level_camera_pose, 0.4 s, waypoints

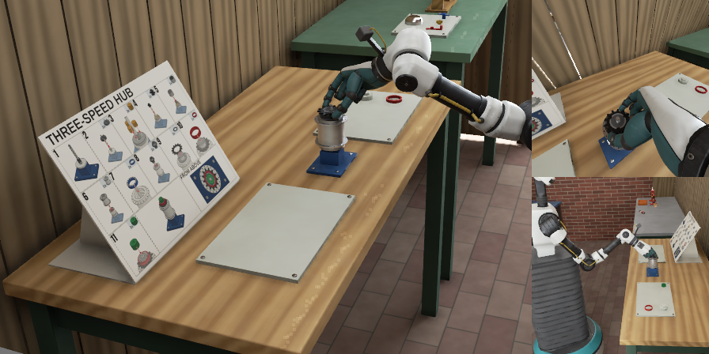R 107 599 1512, -62 77 -16, -26 -1 96, 33, tips 15 13 125, 15 77 125, 6 45 63, -10 43 56, -22 42 51. Base. Camera 735, -3 45 89, 100 6 0
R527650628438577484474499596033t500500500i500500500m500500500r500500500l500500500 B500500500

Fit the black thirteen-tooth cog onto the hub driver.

R527651628440579488476497597017t501514499i501487498l501499501
